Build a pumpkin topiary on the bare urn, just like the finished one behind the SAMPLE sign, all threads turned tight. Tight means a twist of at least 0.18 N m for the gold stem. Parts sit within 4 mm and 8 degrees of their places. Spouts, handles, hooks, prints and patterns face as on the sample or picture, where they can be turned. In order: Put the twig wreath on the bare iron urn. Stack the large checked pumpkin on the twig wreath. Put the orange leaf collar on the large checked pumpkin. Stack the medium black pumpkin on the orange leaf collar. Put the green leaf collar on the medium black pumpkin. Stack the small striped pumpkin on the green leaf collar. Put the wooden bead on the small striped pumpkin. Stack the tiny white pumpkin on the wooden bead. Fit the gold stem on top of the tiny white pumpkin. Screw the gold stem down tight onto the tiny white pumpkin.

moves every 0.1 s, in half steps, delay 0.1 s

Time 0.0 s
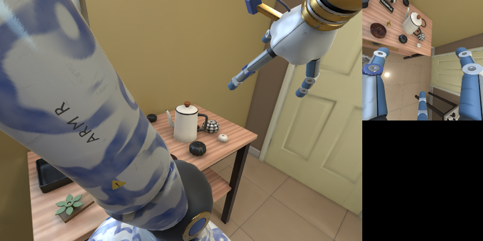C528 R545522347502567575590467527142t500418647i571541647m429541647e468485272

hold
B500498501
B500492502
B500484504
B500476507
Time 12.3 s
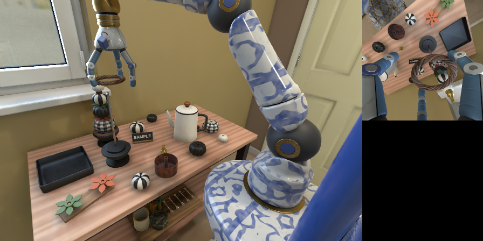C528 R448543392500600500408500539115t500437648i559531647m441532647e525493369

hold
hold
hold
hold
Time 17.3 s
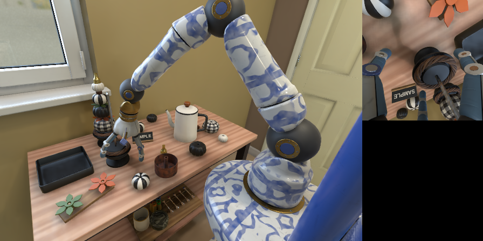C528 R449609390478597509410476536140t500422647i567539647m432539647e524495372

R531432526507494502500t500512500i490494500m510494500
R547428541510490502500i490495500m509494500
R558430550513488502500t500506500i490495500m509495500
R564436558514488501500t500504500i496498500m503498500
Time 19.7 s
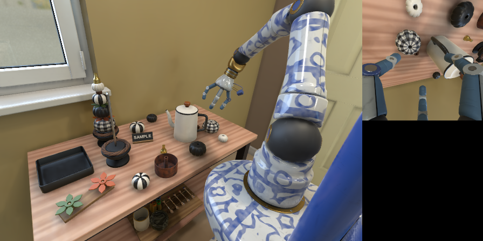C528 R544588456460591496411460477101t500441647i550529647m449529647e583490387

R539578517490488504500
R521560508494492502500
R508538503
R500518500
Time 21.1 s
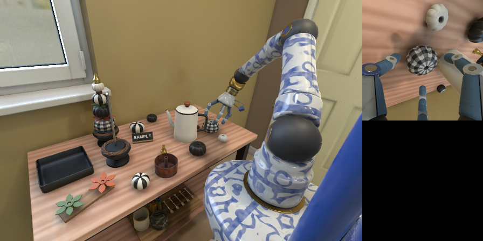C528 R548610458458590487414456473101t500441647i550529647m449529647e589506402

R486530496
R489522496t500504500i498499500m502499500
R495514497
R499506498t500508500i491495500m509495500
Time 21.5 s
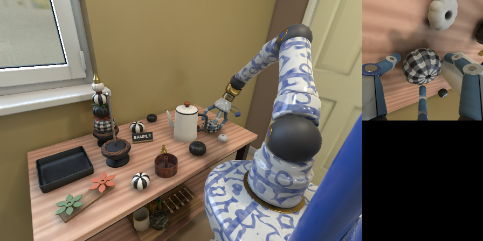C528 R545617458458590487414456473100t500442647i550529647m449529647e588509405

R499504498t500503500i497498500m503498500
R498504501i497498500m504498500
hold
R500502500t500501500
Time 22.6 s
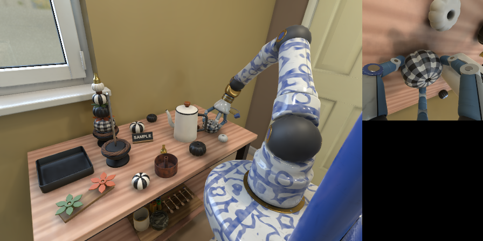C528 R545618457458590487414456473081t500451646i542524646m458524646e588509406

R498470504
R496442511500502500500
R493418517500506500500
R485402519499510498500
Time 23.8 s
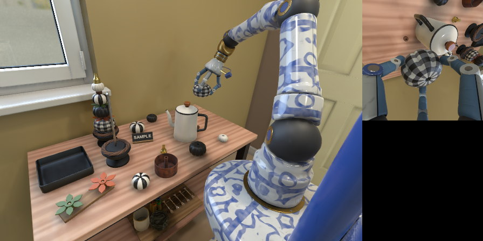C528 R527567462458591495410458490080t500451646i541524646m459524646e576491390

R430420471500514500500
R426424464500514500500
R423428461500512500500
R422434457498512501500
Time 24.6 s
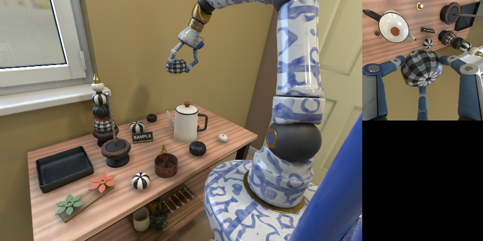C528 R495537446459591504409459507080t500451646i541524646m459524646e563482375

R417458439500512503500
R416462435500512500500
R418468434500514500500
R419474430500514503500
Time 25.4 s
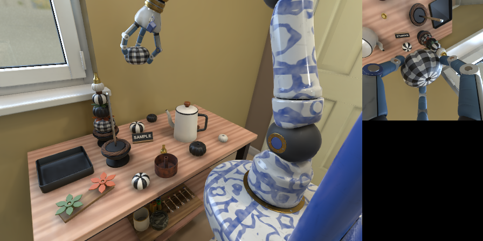C528 R459525418459591512413458525080t500451646i541524647m459523646e552480365

R426506422500512503500
R432516426500512503500
R441524432500510503500
R458524452
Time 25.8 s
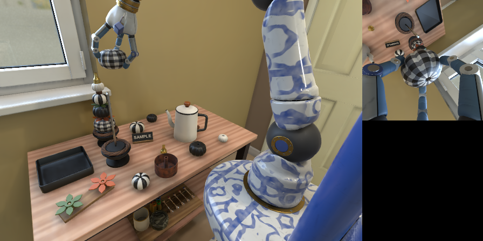C528 R444527402459590516416456532080t500451646i541524647m459523646e545481362

R478518472500502500500
R492510488
Ri479485495
R500500500
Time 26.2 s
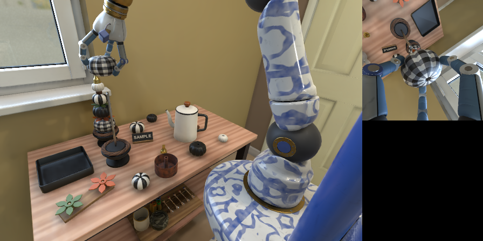C528 R439531396460590517417456534080t500451646i541524647m459523646e542482361

hold
hold
hold
R505514493
R508530488
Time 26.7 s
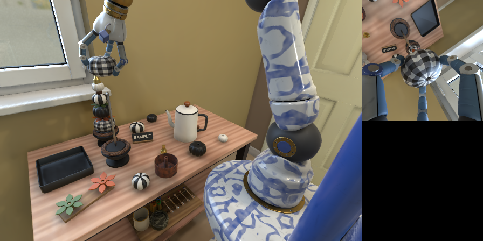C528 R439531396459590517417456533080t500451646i542523647m459523646e542482362

R508542485
R508544488
R505536493
R502524499
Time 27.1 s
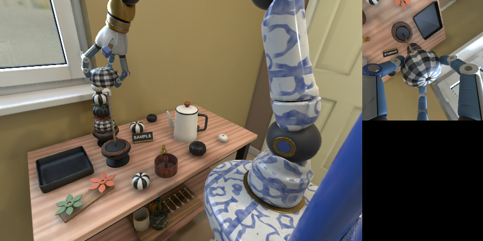C528 R440540393459590517417456533080t500451646i542523647m459523646e544481360

R500516500
R500512500
R502510499
R500510500
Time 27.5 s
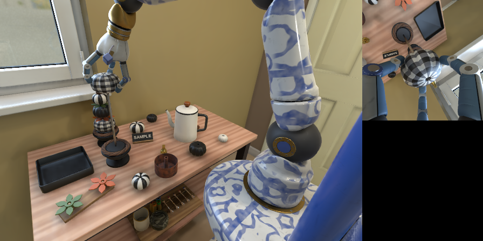C528 R440544393460590517417456533080t500451646i542523647m459523646e544481360

R500512500
R500516500m521485495
R503522500
R502530499500500503500
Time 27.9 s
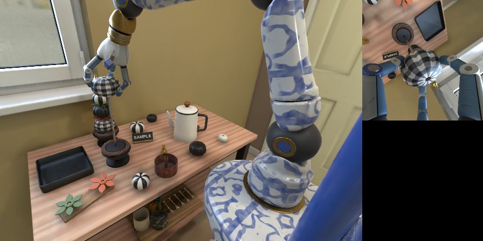C528 R440547393460590517417456533080t500451646i541523647m459523646e544481360

R502546499501500504500
R502562499501500504500
R503572500501500504500
R503574500502500506500
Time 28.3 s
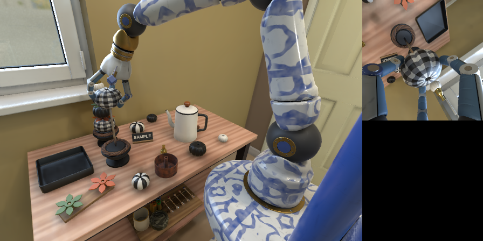C528 R440558393457589517418454533080t500450646i541523647m459523646e543481360

R502574499
R500572500
R501572502e477516520
R502574499e473516518
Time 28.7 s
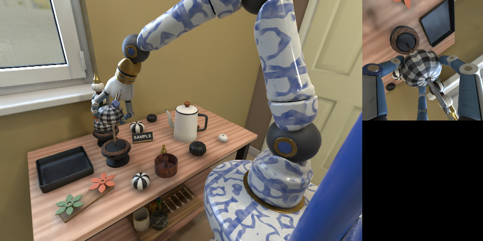C528 R441574393455588518419452533080t500450646i541523647m459523646e540483363

R500574500e469518514
R500574500e465518509
R500568500e466518506
R502560499e469518504
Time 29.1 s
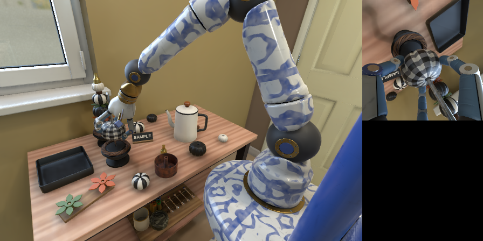C528 R441591393455588518419452533080t500450646i541523647m459523646e533487366

R502544499e476514500
R501526502e485508498
R501510502e493504498
Re497500500
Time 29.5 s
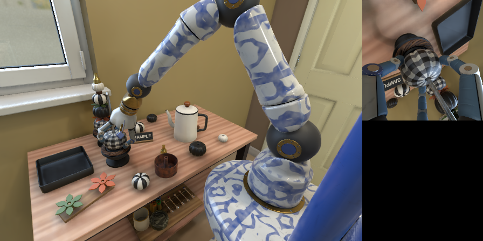C528 R441599393455588518419452532080t500450646i541523647m459523646e528490366

hold
Ri480485495m521486495
Rt500513499i485488497m516489497
Rt500504500i495496500m505496500
R500498500t500499500i500501500m499500500
R500496500t500499500i501501500m499500500
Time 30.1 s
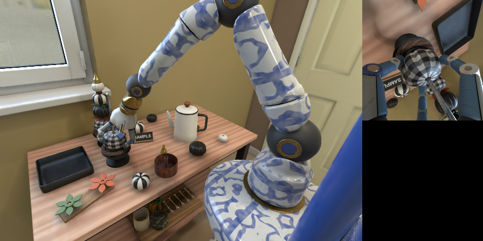C528 R441599393455588518419452532081t500450646i542523647m458523647e528490366

R500496500501502502500t500498500i501501500m499501500
R500496500t500498500i502501500m498501500
R500496500t500495500i506503500m494503500
R504488499t500492500i508505500m492505500
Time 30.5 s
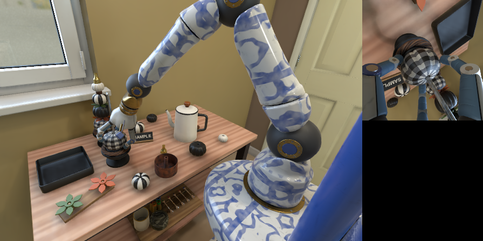C528 R441598393455587519419451533086t500447646i543524647m457524647e528489366

R512476495500498500500t500503500i497499500m503500500
R529458491502490496500t500506500i496498500m504499500
R541448486502480490500t500507500i496498500
R547452480502472487500t500505500i497499500m503499500
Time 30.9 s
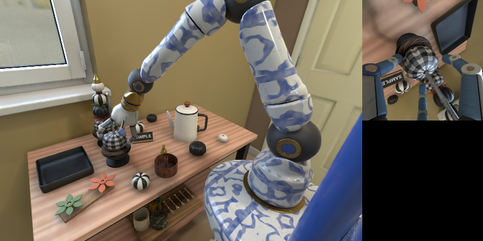C528 R444593392455588518418452530089t500446647i545526647m455526647e533486365

R543462476502468487500t500502500i496498499m504498499
R540474467504464486500t500506500i491495499m509495499
R538482461504464486500t500502500i498499500m502499500
R528494454502464487500t500499500i502501500m498501500
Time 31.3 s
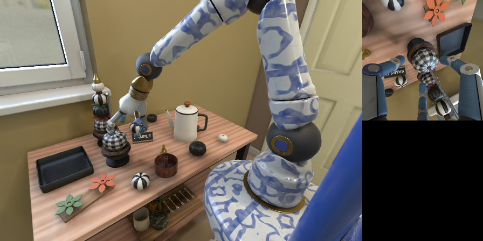C528 R453585387460591511409459510078t500451647i540523646m460523646e544482365

R517504450501462489500t500498500e508502512
R505516448499462487500e493510522
R493524450499464490500e478518527
R483532454499464490500
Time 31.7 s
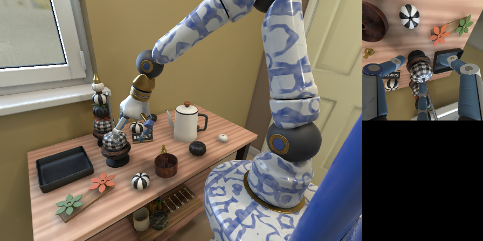C528 R457585376466594502407467484080t500451647i541524646m459524646e546482367

R477534462499462493500
R472538468499462493500
R469542474498462494500
R467544478498464494500
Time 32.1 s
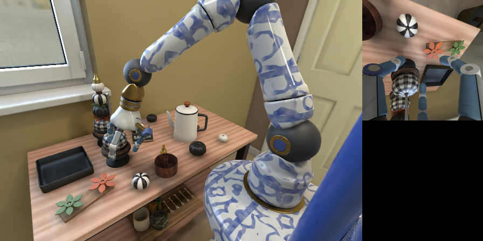C528 R453593367473596493413473459081t500451647i542524646m458524646e538488374

R469546482496464495500
R470550487497466497500
R474552491497470500500
R482546495497478500500
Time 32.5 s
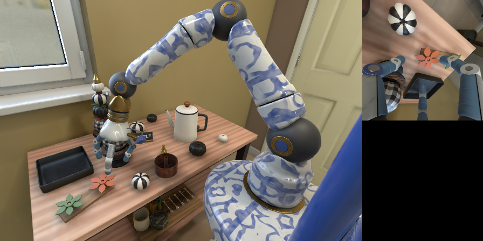C528 R446603363480597485426475438081t500451647i542524646m458524646e527499383

R489532496
R494516500500496500500
hold
R500500500
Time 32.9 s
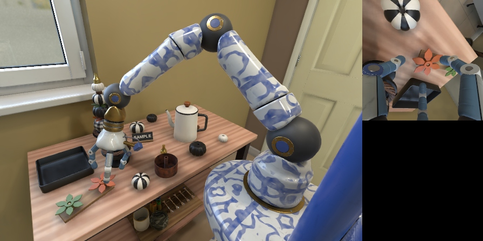C528 R443611362482597481433474431081t500451647i542524646m458524646e522506386

hold
hold
R500508500
R502518499
R503528497
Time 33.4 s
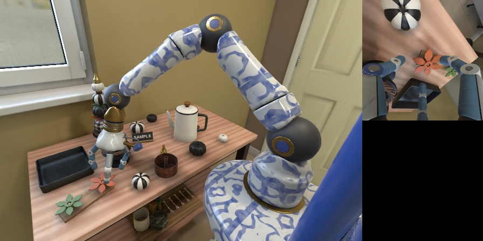C528 R443611362482597481433474430081t500451647i542524646m458524646e521506386

R504534499500498500500
R503532500
R500524500t500503500i498498500m502498500
R497510497t500502500
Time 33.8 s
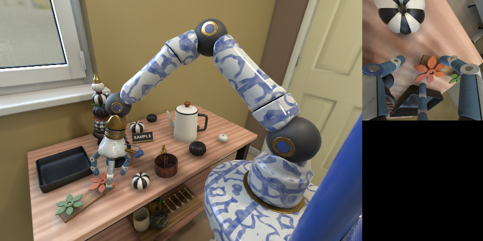C528 R444618362483597481433474430081t500451647i542524646m458524646e519509387

R496502495t500505500i493496500m507496500
R496498495t500504500i496498500m504498500
R497498497t500507500i494497500m506497500
R497498497t500510500
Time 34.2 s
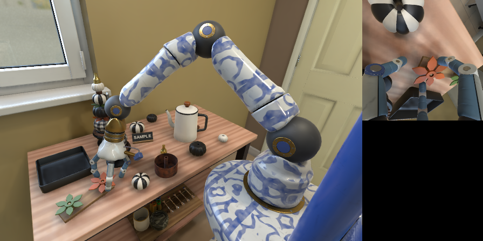C528 R443619361482597481433474430070t500456647i537521646m463521646e518510387

R496498495t500505500i496498500m504498500
Rt500504500i496498500m504498500
Ri498499500m502499500
Rt500505499i494497499m506497499
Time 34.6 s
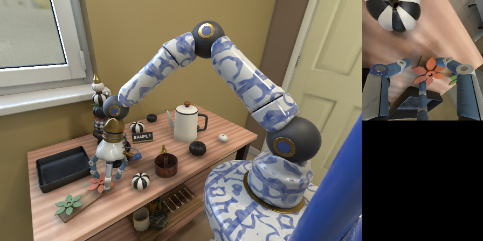C528 R442619360483597481433474430060t500463647i534519647m466519646e517510386

Rt500505498i493497498m507497498
Rt500506499i491496498m508496498
Rm508497498
Rm508497499
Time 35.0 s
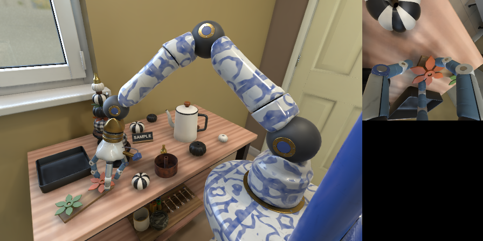C528 R442619360482597481433474430054t500469645i533517646m467517646e517510386

Rt500501500i493498499m507498499
Rt500499500i495499499m506499499
Rt500498500i496500499m504500499
R500498500i497500500m503500500
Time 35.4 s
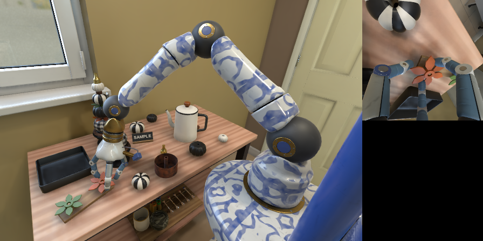C528 R442619360482597481433474430053t500470646i532517646m467517646e517510386

R500490500t500498501
R500478500t500501500i494498499m506498499
R494460500501504502500t500503499i492497498m508497498
R489442499503510503500t500497500i497500500m503500500
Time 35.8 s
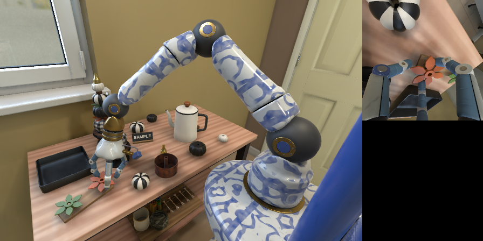C528 R442617360482597481433474430055t500468646i533517647m467517647e518509386

R478426496502518506500t500496501i497501500m503501500
R469414495502528506500i496501500m504501500
R463408495504532507500m505501500
R463408495502534509500i495500500
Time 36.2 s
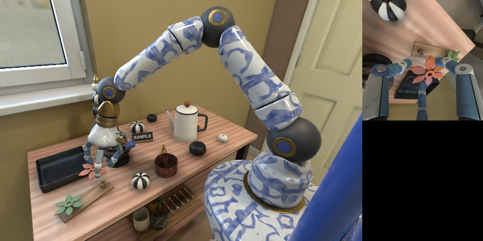C528 R438602360477596486426473439057t500465647i533518647m467518647e522501380

R466406498499536508500i494500500m506500500
R470406500499536508500m506499499
R476402503500536506500m507499499
R481398506500536506500i493499499e517476471
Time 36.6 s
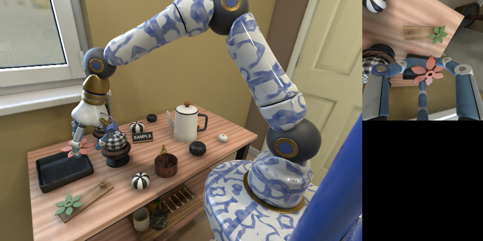C528 R430582360469595494414469460057t500465647i533518648m467519647e525493371

R488400513498536504500i493499498m508499498
R494400521496536501500i492499498m508498498
R501402528494536500500
R510406539496536498500i491499498m508498498
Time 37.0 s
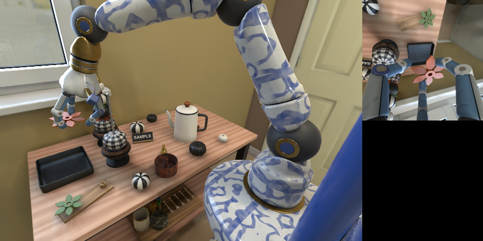C528 R427560363466594501407466484057t500465647i533518647m468518647e529488365

R521416551495534497500i491498498
R527428561493534495500m509498498
R534448574495536494500
R537468582496536493500i490498497
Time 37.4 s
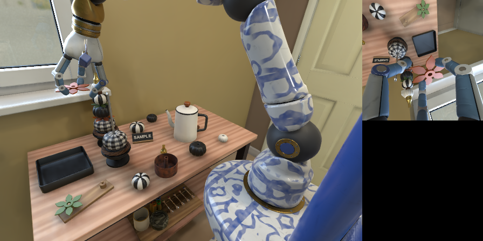C528 R431542373468595506406468511056t500465647i532518647m468518647e532486363

R537494579496530493500m510499498
R532514570496526493500i490498497
R523522547498516494500
R514522528499508498500i490498498
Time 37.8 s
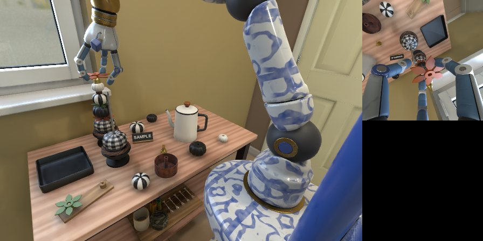C528 R439540390475596509410473533056t500465647i532518646m468518647e534486366

Ri489499498m511499497
R501504504
Rm512499497
hold
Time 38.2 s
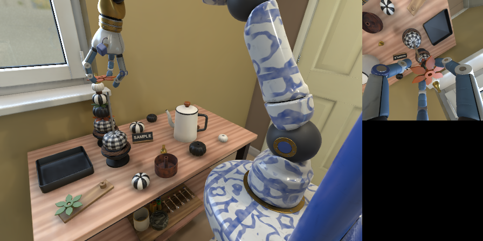C528 R441543393476597509411474537056t500465647i532518646m468517647e535486367

Ri488498498
hold
Ri487498497m512499497
hold
R502500499m513499497
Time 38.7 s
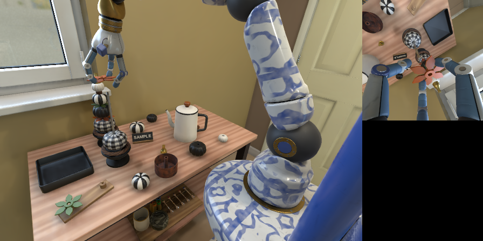C528 R441543394476597510411474537055t500465647i532518647m468518647e535486367

R508508493i486498497
R516518488
R519524488m513498497
R516526491
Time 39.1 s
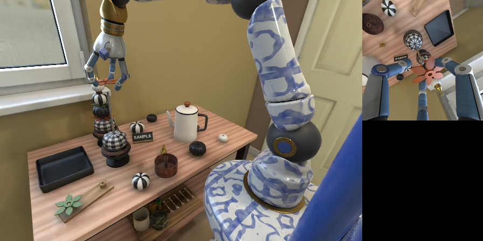C528 R443545392476597510411474537055t500465647i532518647m469518647e537485366

R509524495m514498497
R502520499i485498497
R498514501
R497512503
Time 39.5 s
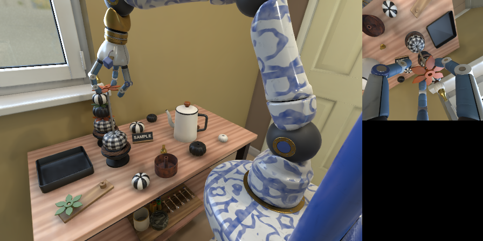C528 R444550391476597510411474536055t500465647i532517647m469518647e539484365

R498510504i485499496
R498508504m515498497
R500508503
R501510502i485498496
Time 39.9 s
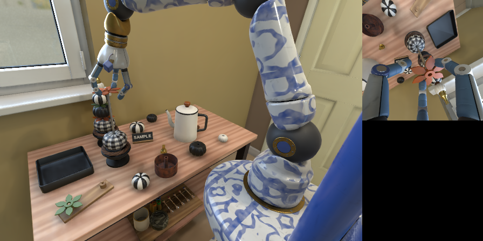C528 R444552392476597509411474536055t500465647i531518647m468518647e538484366

R502512499m516497496
R502516499
R502524499501500502500
R500534500502500506500i484498496m517497496
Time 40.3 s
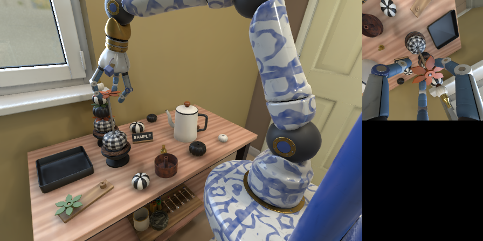C528 R444556392476597510411474536055t500465647i531518647m468518647e538484366

R503550500505500509500
R503566500505500512500
R502576499504500510500
R500576500502500509500m517497495
